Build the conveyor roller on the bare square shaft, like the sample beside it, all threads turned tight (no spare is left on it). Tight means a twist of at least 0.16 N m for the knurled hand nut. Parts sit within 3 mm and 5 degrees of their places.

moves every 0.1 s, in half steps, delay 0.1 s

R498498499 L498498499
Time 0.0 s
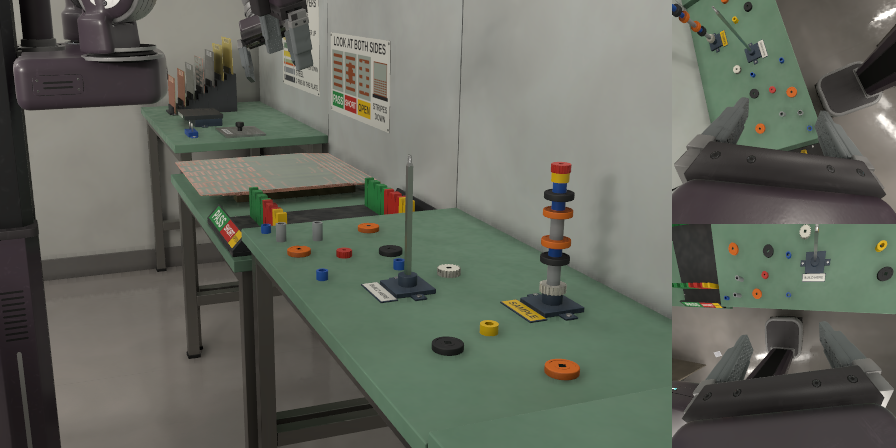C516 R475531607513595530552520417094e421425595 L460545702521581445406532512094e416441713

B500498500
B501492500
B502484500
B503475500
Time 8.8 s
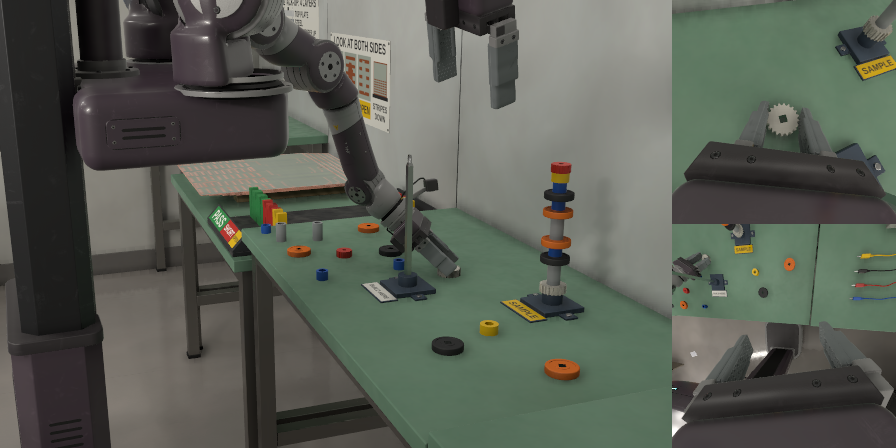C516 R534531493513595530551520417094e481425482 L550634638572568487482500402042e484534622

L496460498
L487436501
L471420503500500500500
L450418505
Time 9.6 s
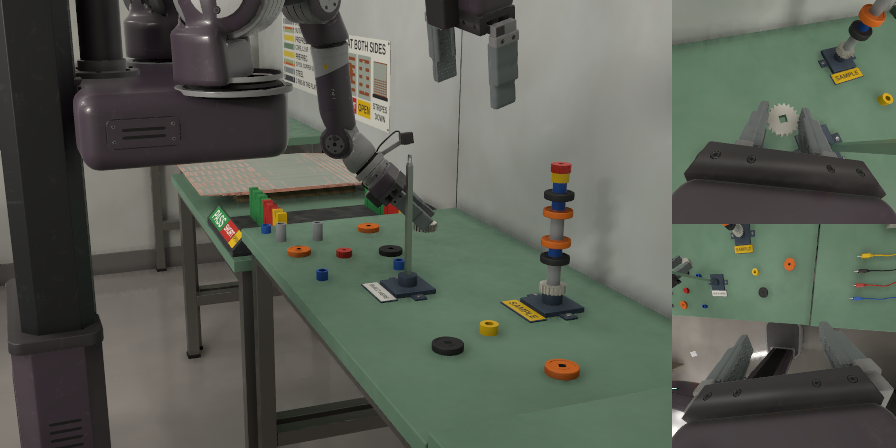C516 R534531493512595530551520417094e481425482 L534607638573568490486500401042e481498633

L439420474500496500500
L442418468498496499500
L446418464498496499500
L452416460498496499500
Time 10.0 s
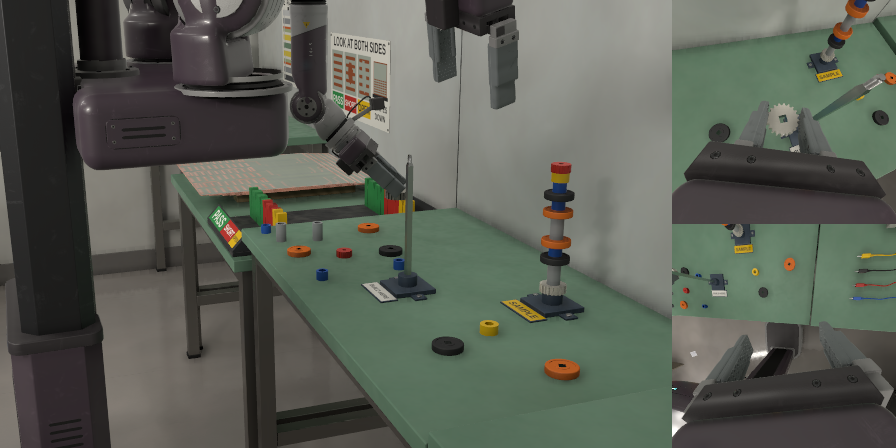C516 R534531493512595530551520417094e481425482 L521590633573568493490500401042e475479632

L461416455498494499500
L479422447500494500500
L497428446500496500500
L508446456498498499500
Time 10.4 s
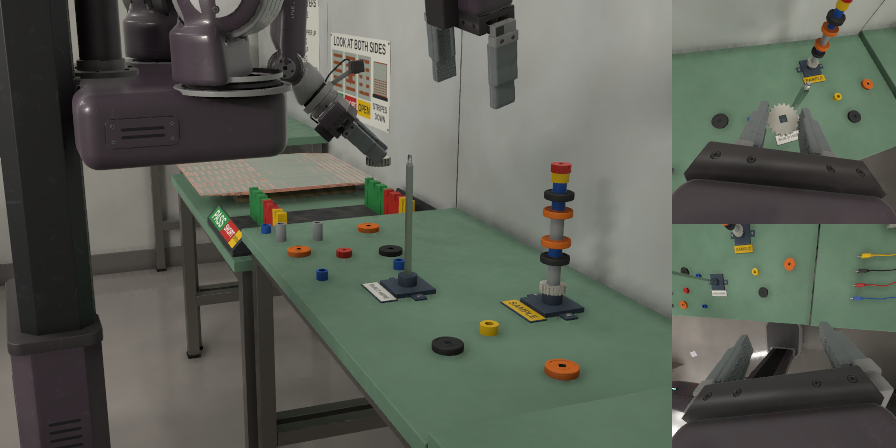C516 R534531493513595530551520416094e481425482 L515573623573568496495501400042e472462624

L512466468
L507484483
hold
hold
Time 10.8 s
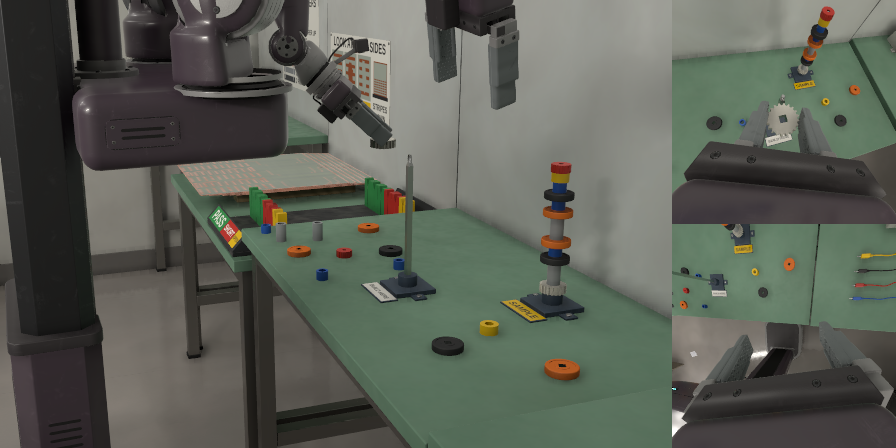C516 R534531493512595530551520417094e481425482 L517567617573568496495500400042e473458619

hold
L513498499
L531500498
L544500499
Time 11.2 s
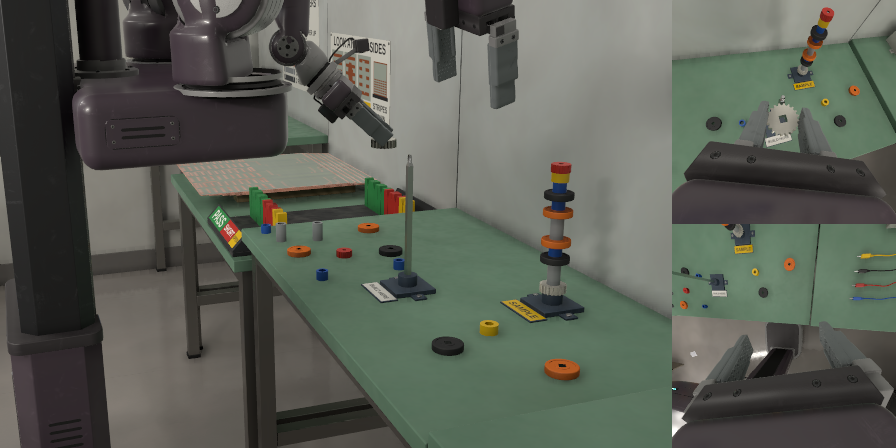C516 R534530493513595530551520417094e481425482 L519567617573568496495499400042e475458618

L546502500500502500500
L535508500
L520514500
L507516499
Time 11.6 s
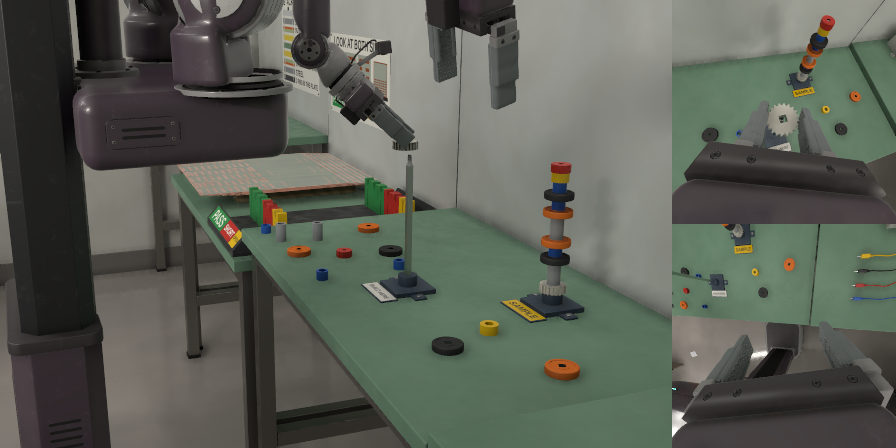C516 R534531493513595530551520417094e481425482 L527568617573568495494499400042e479460616

L500518500
L498526499
L498530499
L498532499
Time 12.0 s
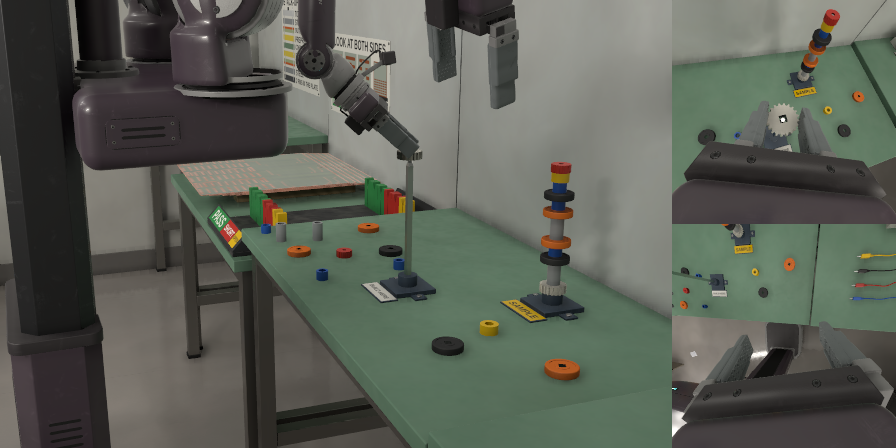C516 R534531493513595530551520417094e481425482 L528574617573568495494499400042e482466618

L498534499
L498546499
L498560499
L498568499
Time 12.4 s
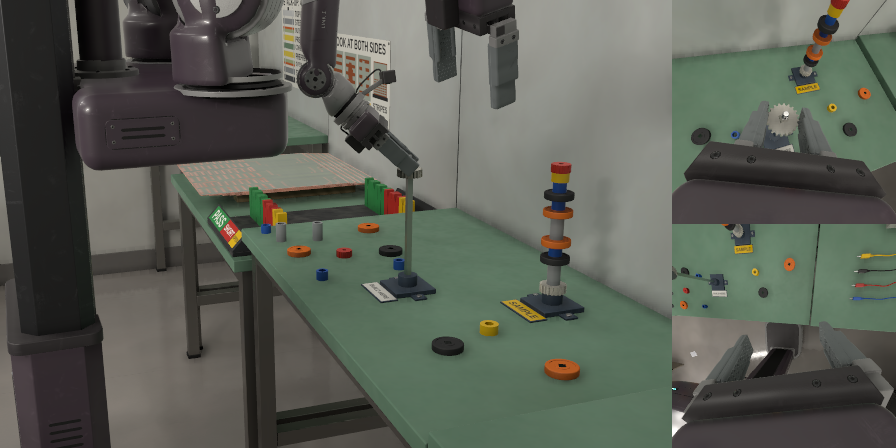C516 R534531493513595530551520417094e481425482 L528584617573568495494499400042e485477620

L497572501
L499572502
L500572500
L500572500
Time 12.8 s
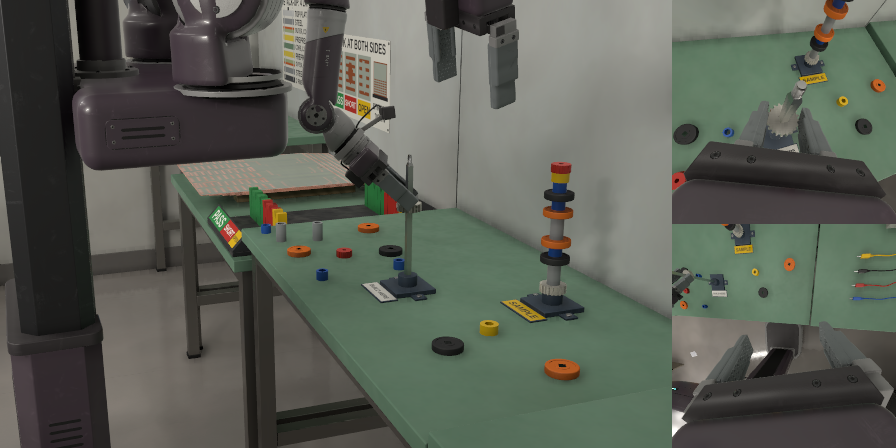C516 R534531493513595530551520417094e481425482 L528600617573568495494499400042e488493623

L499574502502500501500
L499574502
L499570502
L499560502
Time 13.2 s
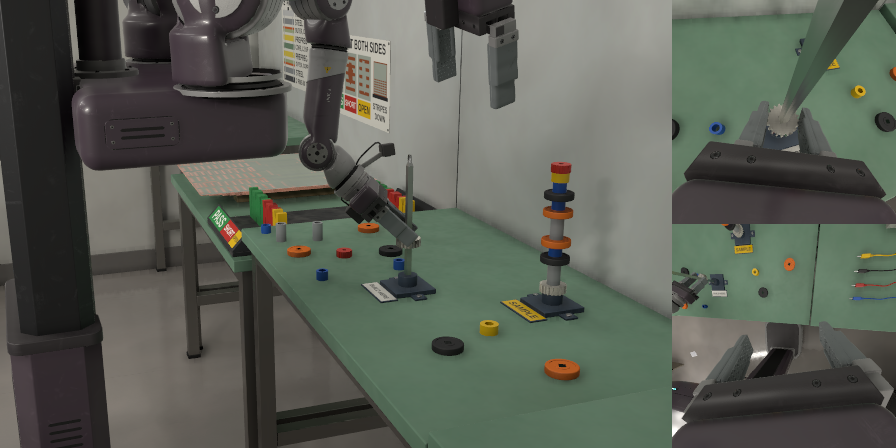C516 R534531493513595530551520417094e481425482 L528617617573568495494500400042e488510623

L499546502
L499530502
L499518502
hold
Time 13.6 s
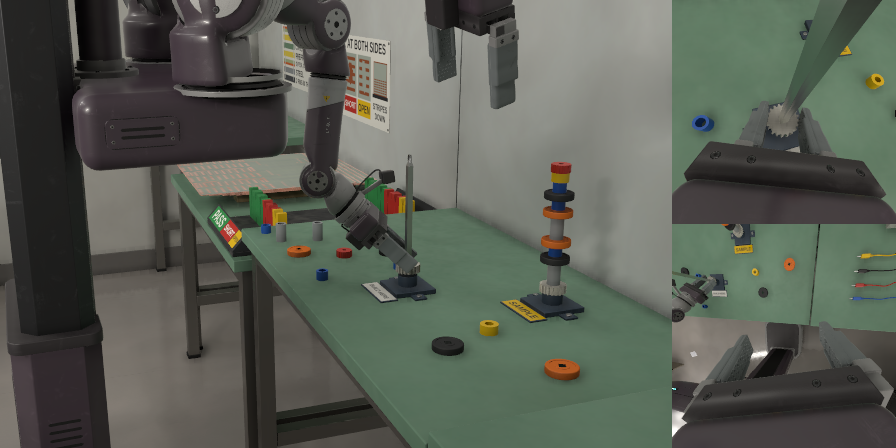C516 R534531493513595530551520417094e481425482 L528626617573568495494500400042e487518622

L499500502500500500520
hold
hold
hold
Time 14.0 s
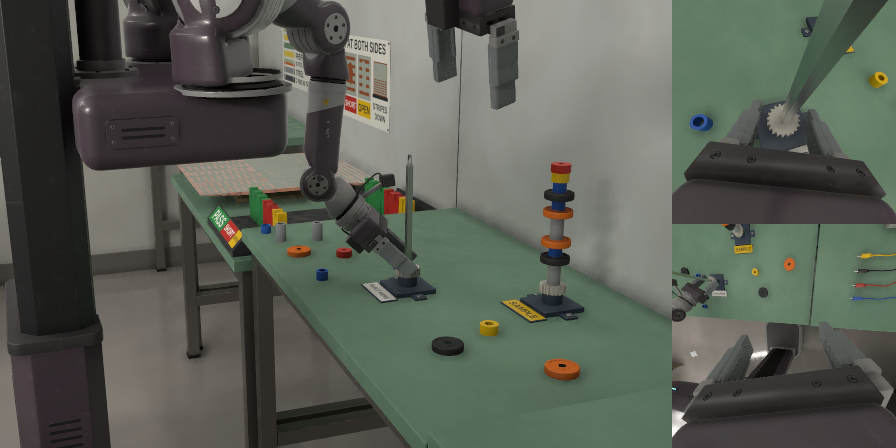C516 R534531493512595530551520417094e481425482 L529627618573568495494499400062e487518622

hold
hold
hold
L483492499
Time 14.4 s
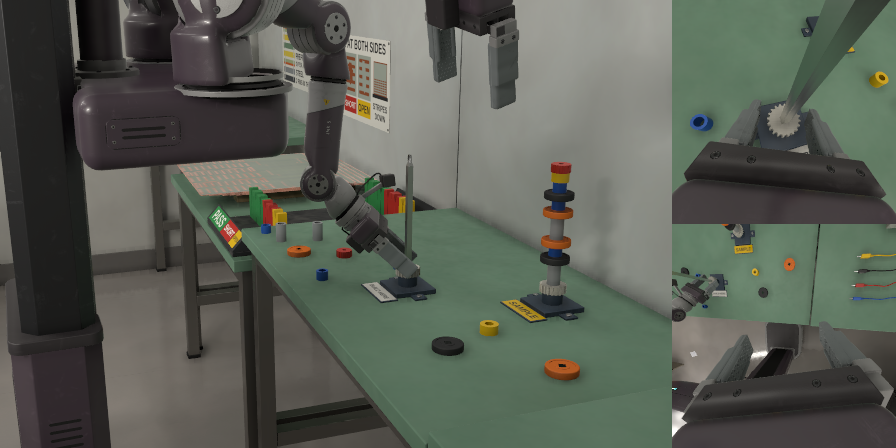C516 R534531493513595530551520417094e481425482 L529627617573568495494500400062e487518622

L464486502
Re500502500 L441480505e454482515
Re500504500 L426476509500498500497e432478516
L419478530500492500500e427480534
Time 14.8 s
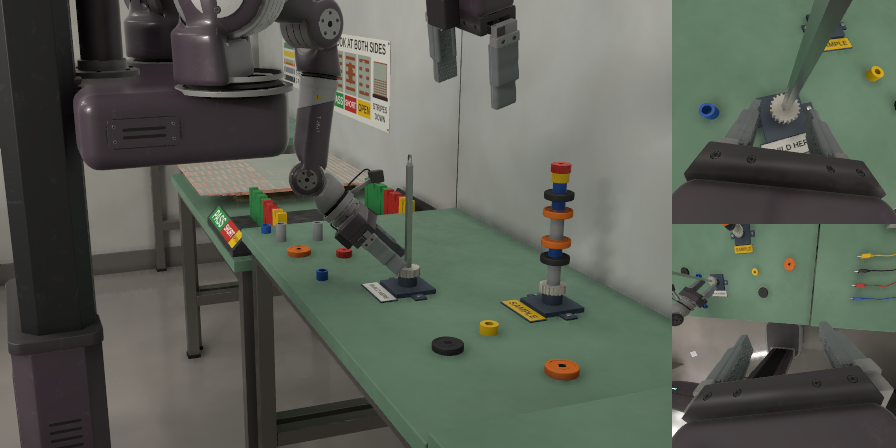C516 R535531493512595530551520417094e480425482 L519624618573568495494500400062e477514626

Re503500499 L422484555500486500497e424486545
L431490573500480500500
L439494585500478500500
L441498590499476502500
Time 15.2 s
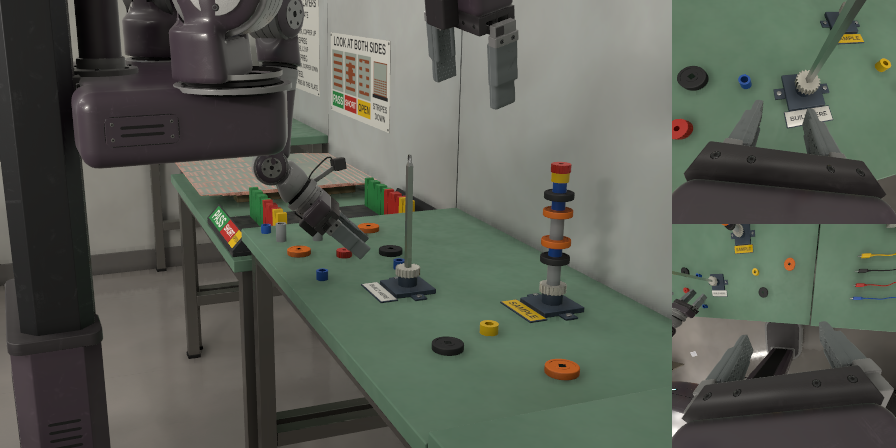C516 R534531493512595530551520417094e481425482 L504620631574568504506500400057e461512635

L443498591499476502495
L441496590502476501500
L441496590502476501500
L441496590500476500500
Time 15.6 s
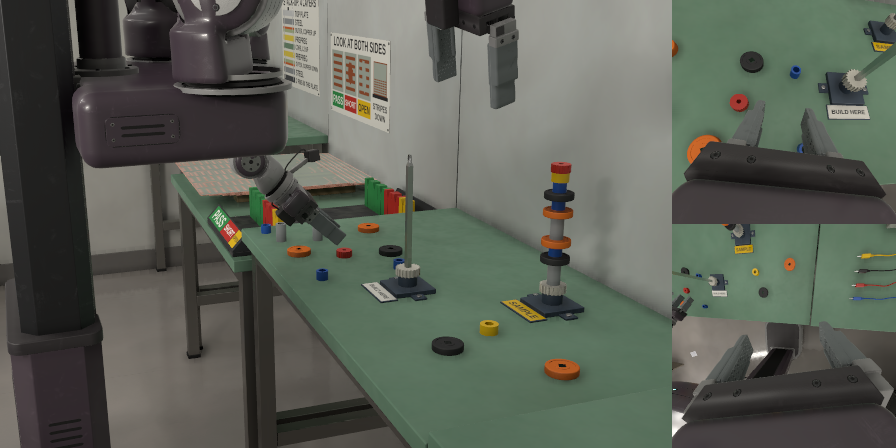C516 R534531493512595530551520417094e481425482 L492620651572568517523500403052e448511641

L444496589500476500495
L442496588501474503500
L442496588501474503497
L442496588500476500500
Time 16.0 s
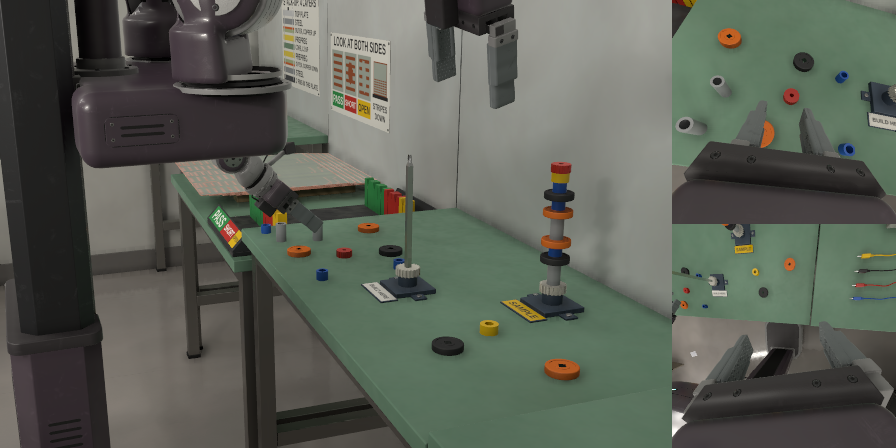C516 R534530494513595530551520417094e481425482 L481620668568568528538499408047e440511644

L442494588500476500500
L445494583502476501500
L452494575502478501497
L462496558501484503500
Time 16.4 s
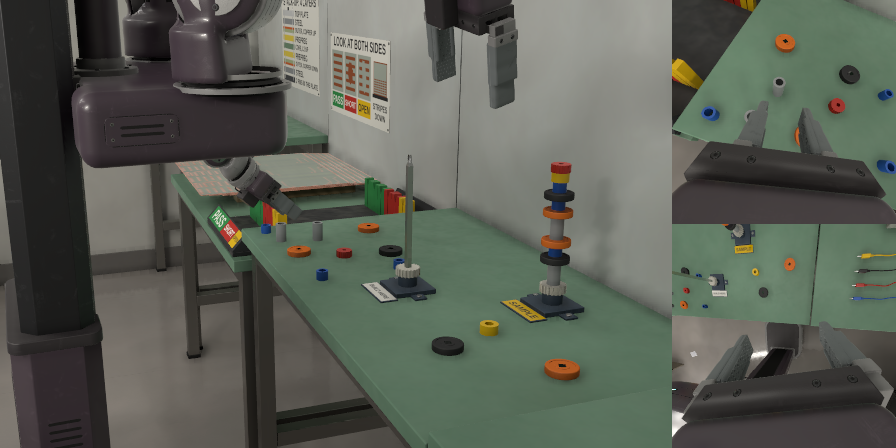C516 R534530494513595530551520417094e481425482 L467619690561568541556499417041e431514646

L476496535501490503500
L488496517500494500500
hold
L501498498
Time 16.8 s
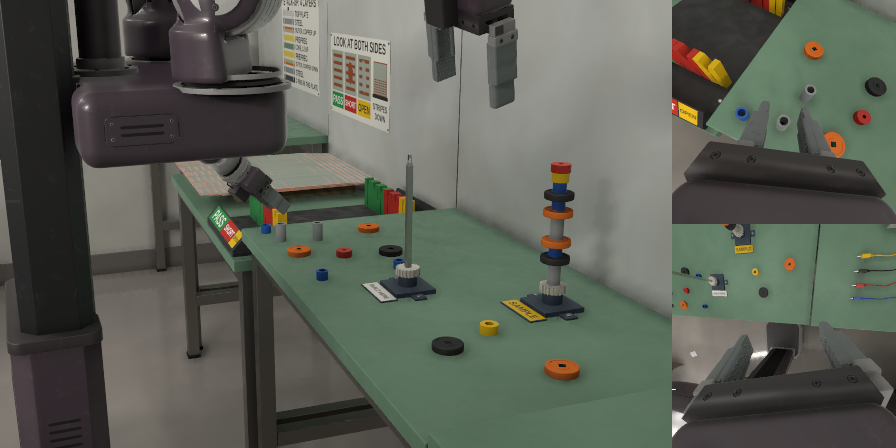C516 R534530494513595530551520417094e481425482 L463619697558568544561499421041e429514646

hold
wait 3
L502498496
hold
hold
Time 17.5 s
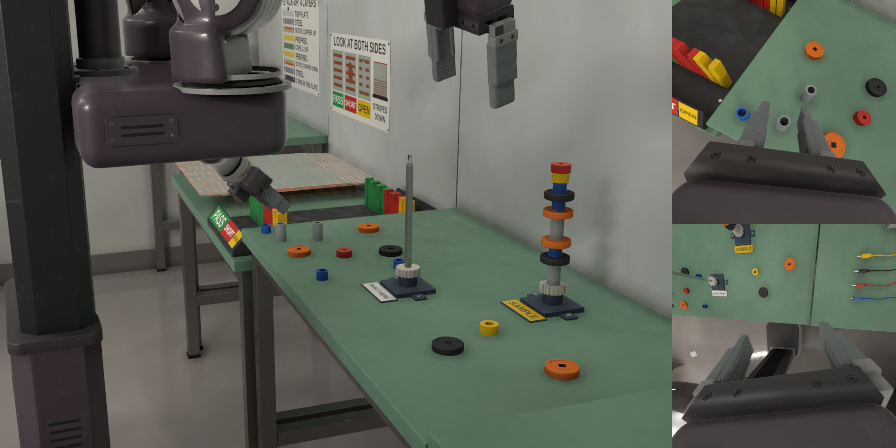C516 R534530494513595530551520416094e480425482 L463619697558568544561499421041e429514646

hold
L508512497
L514528497
L510546498
L503554499502500501500
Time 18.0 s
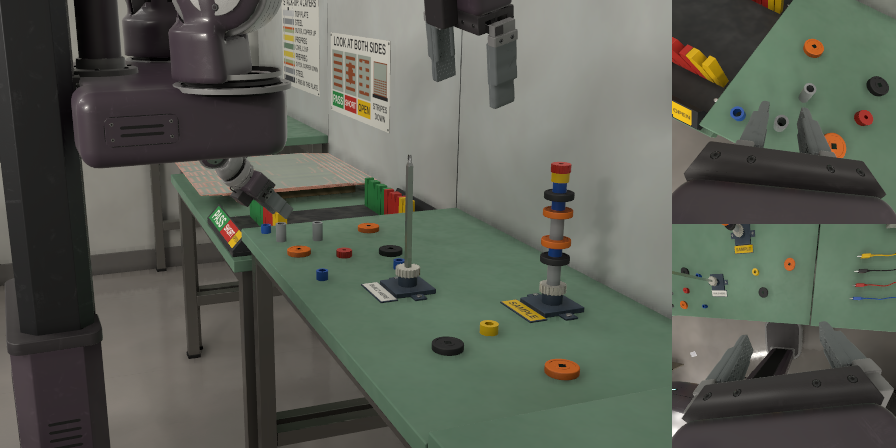C516 R534530494513595530551520417094e480425482 L465622697558568544561499421041e431518646

L501546498
L499528497
L499512497
hold
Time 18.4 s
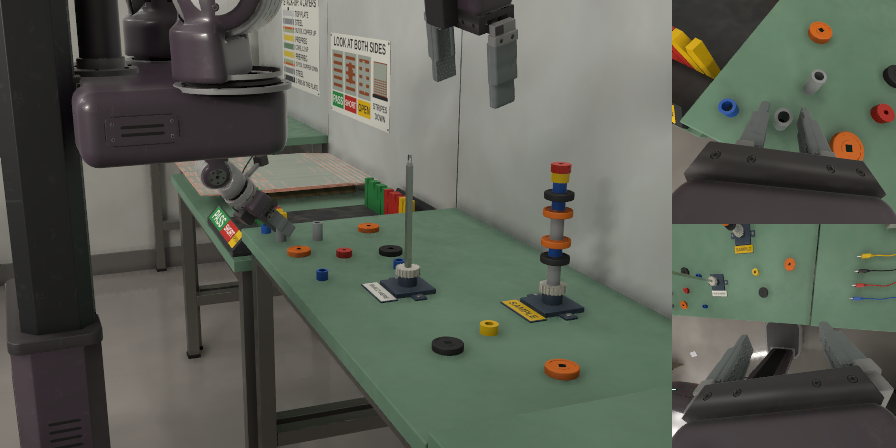C516 R534530494513595530551520416094e480425482 L465632697558568544561500421041e431529643

hold
L499498497500500500460
hold
L500498500
